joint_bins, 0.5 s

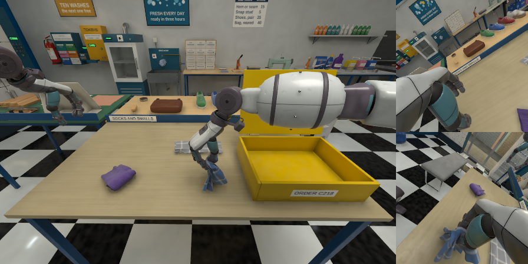R joints 133 39 -103 105 109 -61 -30, 672 -38 119, 0 -22 -98, -1 98 -22, 0, tips 22 46 154, 33 65 155, 11 63 156. L joints 146 71 -106 91 -95 62 -158, 801 521 254, 0 0 -100, -100 0 0, 60, tips 21 -18 153, 34 -98 154, 9 -99 154. Torso joints 367. Base. Head 0 32. Camera 246 0 519, 85 0 -52, 0 -100 0

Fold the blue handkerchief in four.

124 92 115 115 108 133 154 0 128 128 128 128 128 128 128 128 128 128 128 128 128 128 128 128 130 128 128 128 128 128 128 128 128 128 128 128 128 128 128 128
